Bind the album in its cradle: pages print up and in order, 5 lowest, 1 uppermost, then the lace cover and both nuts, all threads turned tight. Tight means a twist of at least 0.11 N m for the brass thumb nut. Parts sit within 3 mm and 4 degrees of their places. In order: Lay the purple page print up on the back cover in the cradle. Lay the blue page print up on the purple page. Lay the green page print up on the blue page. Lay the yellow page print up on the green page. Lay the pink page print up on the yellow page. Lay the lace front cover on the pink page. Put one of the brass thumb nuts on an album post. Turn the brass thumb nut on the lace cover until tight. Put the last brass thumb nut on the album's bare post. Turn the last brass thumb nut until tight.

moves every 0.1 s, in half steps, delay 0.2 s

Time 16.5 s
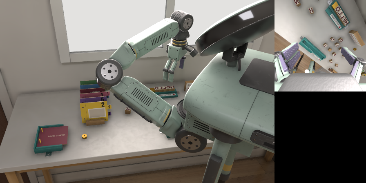C536 R549652487500600500556500583120e480623438

hold
B498498500
B491492500
B482483500
B473474500
B466468500
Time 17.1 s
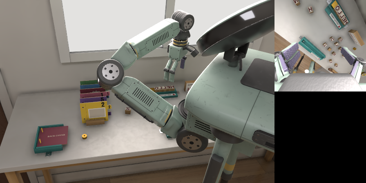C536 R553652487500600500556500583120e485623438

B461463500
B459461499
B459460499
B460462500
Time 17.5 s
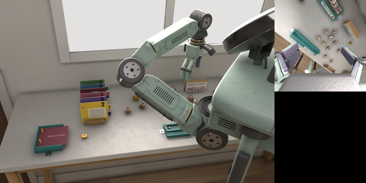C536 R574652491500600500557500582120e505623442

B464466500
B470472500
B479479500
B487487500
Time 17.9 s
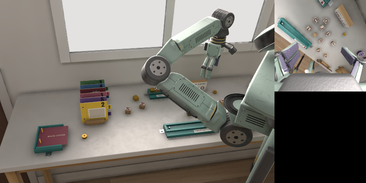C536 R595652494500600500557500582120e526623445

hold
hold
hold
hold
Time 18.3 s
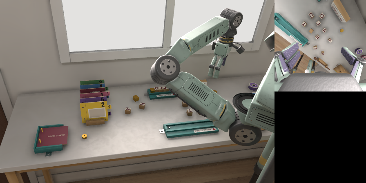C536 R599652495500600500557500582120e530623446

hold
hold
hold
R489506507501496504460
R479514514502492507460
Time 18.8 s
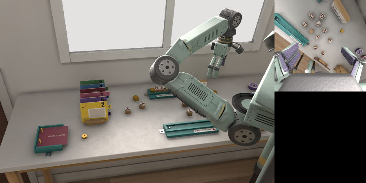C536 R599652495500600500557500582120e530623446

R464524522503488511460
R453530525505484516460
R437536529506480523460
R426542532506478527460
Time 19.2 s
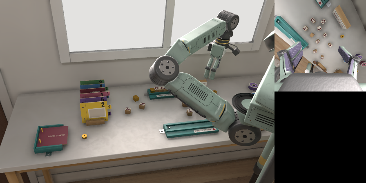C536 R592656499493600502550502587099e530623445

R415544531506478529460
R410542527505478531460
R404538521507478531460
R405536517507478531460
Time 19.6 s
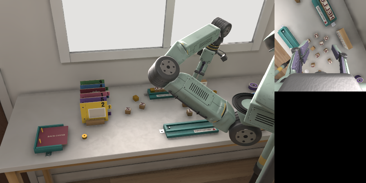C536 R576665505473596503535507594062e529622441

R400534511507478533461
R398532504504480535500
R398526498504482535500
R395524493503482537500
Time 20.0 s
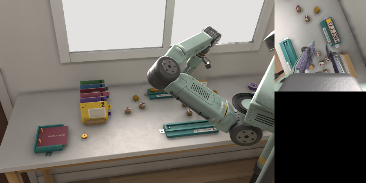C536 R556672508452588500518510598026e529621437

R397522487503484537500
R399518482503486537500
R399514475503486539500
R398510471503486539500e498496479
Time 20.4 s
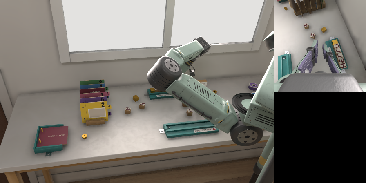C536 R535676506432573495504510599014e529619433

R403508468501488538500e484522483
R405504463499490537500e484524478
R408502457497492537500e493508475
R412498454497492539500
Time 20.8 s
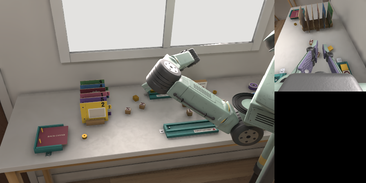C536 R514678500416553489493509599014e527621429

R417496451497494539500
R427494452497496537500
R440492457497498530500
R453492463497500524500
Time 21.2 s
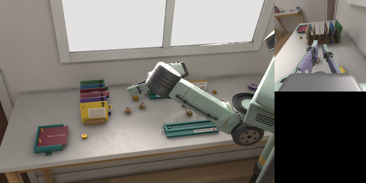C536 R497678490406529484486508599014e528619424

R465496471497500518500
R479496481496500513500
R489498488498500508500
R494498494
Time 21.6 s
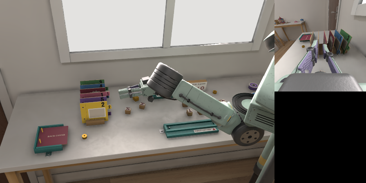C536 R489676484403515483484508598014e528618422

hold
hold
hold
R490508497
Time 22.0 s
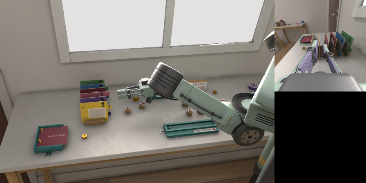C536 R488676483402514483484508598014e528617421

R477518493
R460530486499498502500e486522490
R451536483e483528488
R450538485
R454534488
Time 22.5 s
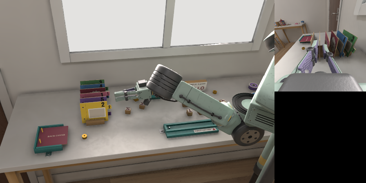C536 R483680481402513482483508598014e526621420

R463530491
R471524491
R483514495
R490506497
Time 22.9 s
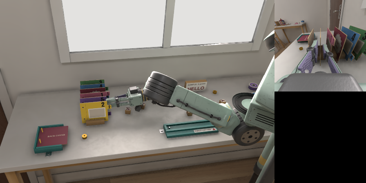C536 R474687479402513482483508598014e524625418

hold
R500502500
hold
hold
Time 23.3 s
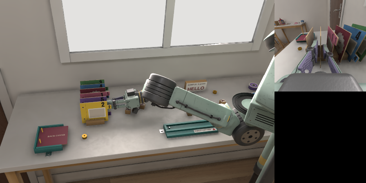C536 R472688478402513482483508598014e524626418

hold
R500500500500500500486
hold
hold
hold
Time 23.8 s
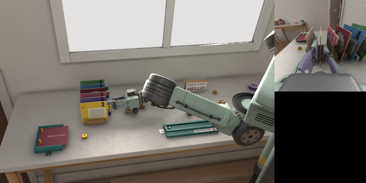C536 R472689478402513483484508598011e524626418

hold
hold
hold
hold
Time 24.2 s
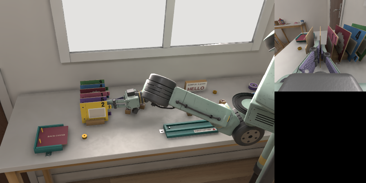C536 R472689479402513483484508598002e524626418

R500490500
R499474502e505492489
R498450506494500498500e505492476
R493434508483500495500e504494468
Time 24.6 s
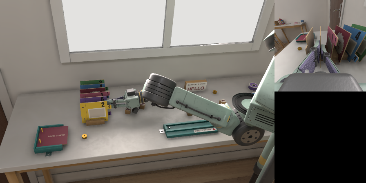C536 R472686479402513483484508598001e524625417

R484422512473502494500e505492470
R471418514467504492500e506494475
R459424511463504491500e503500478
R449436501461502490500e499508477
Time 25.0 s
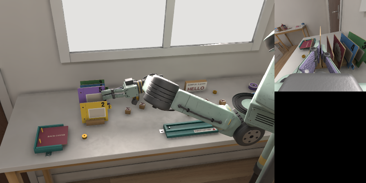C536 R469672481403515481485525596001e525623411

R445452489461504490500e499508477
R442466478463504491500e500508473
R441474467463504491500e501506469
R441484459461504490500e500512465
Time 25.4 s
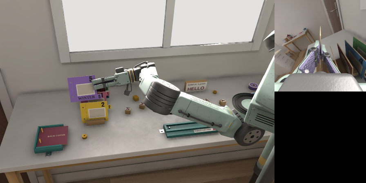C536 R458661480404516479490551586001e525625406

R444496451461506490500e502514461
R448506444462504488500e501520456
R451512441462504488500e503518457
R457518441464504489500e507506462
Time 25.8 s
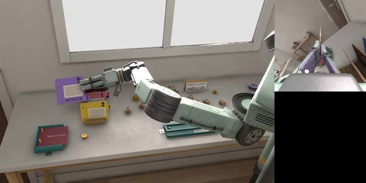C536 R446659470404518477497572569001e525628398

R460528438462504488500e512494468
R464532439462506486500e513490472
R469538443462506486500
R473544446462504486500
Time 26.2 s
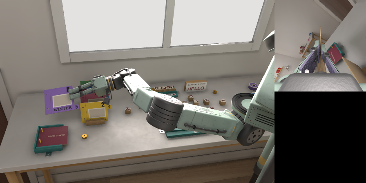C536 R438664458405519475505588547001e527628392

R477550451464504487500
R483556459464506487500
R487558467466506488500
R491558476466504488500
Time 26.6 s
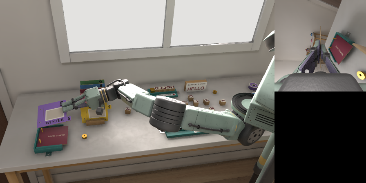C536 R433674448406521473515596523001e528627390

R496554486474504490500
R500546494485502493500
R501534498495500496500e491520501
R499516502
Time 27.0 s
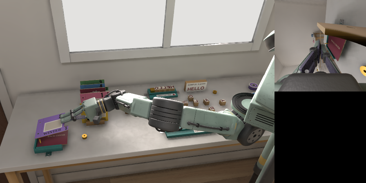C536 R431685444407522472522597504001e526629391

R500508500
hold
hold
hold
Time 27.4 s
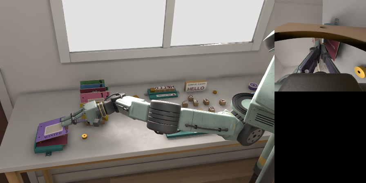C536 R431688444407523472522597504001e526631391

R500502500
R501506498499500502500
R499510498
R500512500
R500510500
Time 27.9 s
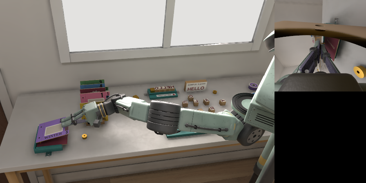C536 R431689444407522472522598504001e525632391

R500510500
R498512499
R500514500
R500514500
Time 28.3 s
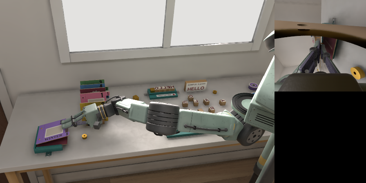C536 R431691444407522472522598504001e525633392

R500512500
R498510499
R500506500
hold
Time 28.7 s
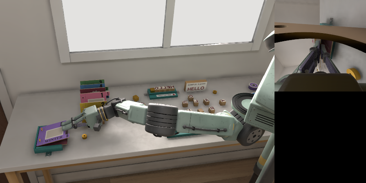C536 R431694444407522471522598504001e524635392

hold
hold
R500500500500500500510
R500500500500500500508
hold
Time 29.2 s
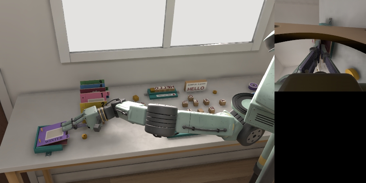C536 R431694444407522472522598504002e524635392

hold
R502500501
R512500502
R525500506
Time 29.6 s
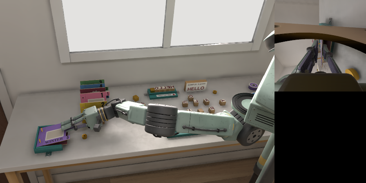C536 R431694444407522472522598504014e524635392

R538498507
R550496507504500501500
R567492500515498507500e511492478
R578484497526496510500e514500462
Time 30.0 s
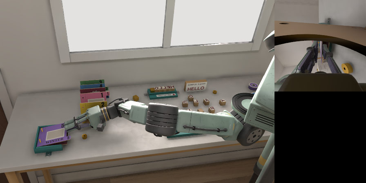C536 R437694445407522472522598504014e525633391

R582470500533496514500
R579458507535494515500
R575450523537494516500
R567446535537494516500
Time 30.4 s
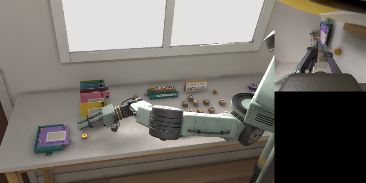C536 R453689445405520474514596522014e528631384

R559446547537496516500
R555446559538496514500e485512523
R549450567536496513500e477522535
R547454573538496514500
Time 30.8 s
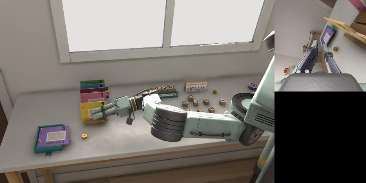C536 R466679452404517476504588547014e527631386

R541456577537496516500e480496567
R538458581538496514500e484484574
R533462583538498514500e491474583
R529468584538498514500e493478584
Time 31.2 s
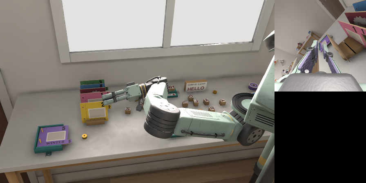C536 R476669467404514478495573569014e523632398

R524472587536498513500e500474588
R519478589536498511500e504476589
R511486587536500511500e506484583
R505494587538500512500e501502580
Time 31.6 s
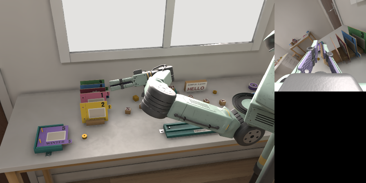C536 R482663485403512479488552585014e523627416

R494508580538500512500e495524572
R483522568534500511500e493532558
R471536554531502509500e497524545
R463544533525502508500e496522526
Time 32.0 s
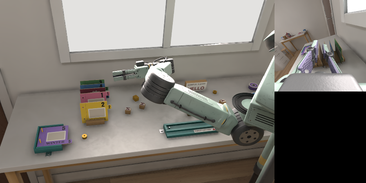C536 R482662502402509481484526595014e523630431

R455554509517502505500e496518513
R452560494510502503500e497510503
R452558487
R458556487
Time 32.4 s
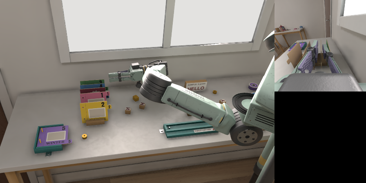C536 R474672508402507483483510598014e522634435

R468554488
R481542492
R493524496
hold
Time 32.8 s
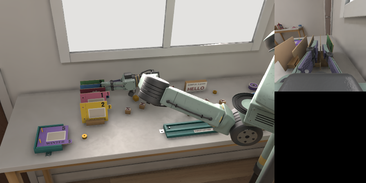C536 R466683505402507483484509598014e521639435

R500502500502500501500
R500500500
hold
hold
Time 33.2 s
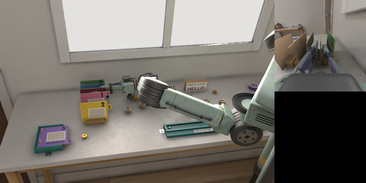C536 R466685505402507484484508598014e520640435

R500500500500500500486
hold
hold
hold
hold
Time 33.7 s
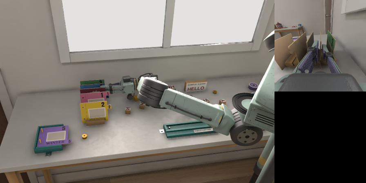C536 R466685505402507484484508598004e520640435

hold
hold
hold
R500496500
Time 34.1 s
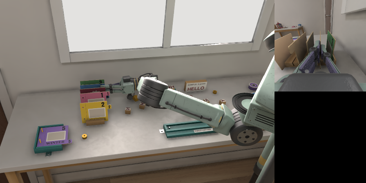C536 R466685505402507484484508598002e520640435

R499480502
R497456503496500499500
R494432506487500496500
R485414508477500493500
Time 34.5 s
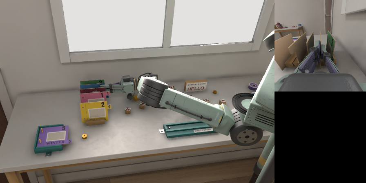C536 R466683505402507483484508598001e521637435

R471404506471502491500
R456400501466502489500e523442486
R447414488464502489500e510470474
R443428474464502489500e496496459
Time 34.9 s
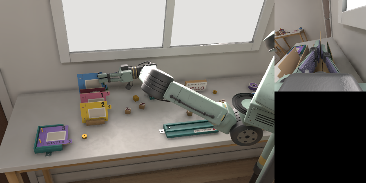C536 R462665507402509483485525596001e526625433

R444452456464504489500e488512444
R448468438461504490500e489512434
R456486424461504490500e489514426
R463500416462504488500e496508424
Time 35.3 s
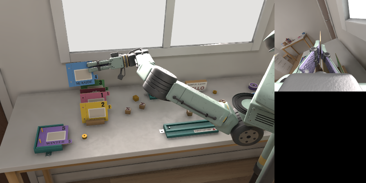C536 R450652500403513481490550586001e524625423

R466514406462504488500e499512416
R470522405462504488500e504510418
R473530404462504488500e507510421
R474534406462504486500e508516425
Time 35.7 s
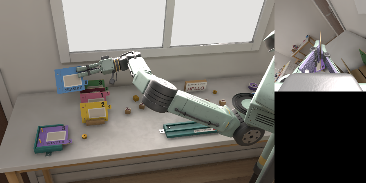C536 R443653483403515481497572569001e524628406

R475542411462504486500e510514432
R475546417462504486500e515502444
R475550425462506488500e517494457
R475554432462506486500e514496467
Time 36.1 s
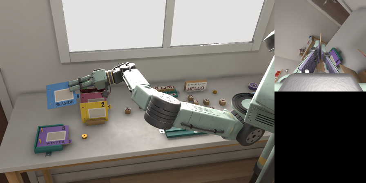C536 R437660464404518479506588547001e526629392

R474562442464506487500
R477570453464506487500
R479576464466506488500
R487572479472504489500
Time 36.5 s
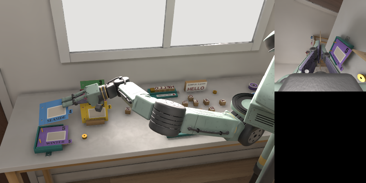C536 R432672451405521478516596522001e528630388

R494560492481502492500
R498546499491502495500e490512512
R500526500e495502509
R500510500
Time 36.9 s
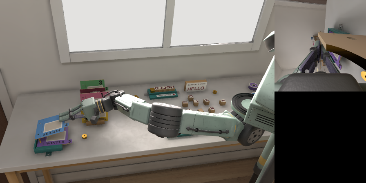C536 R429686447405523477522597504001e525633390

R502502501
hold
R500500500
hold
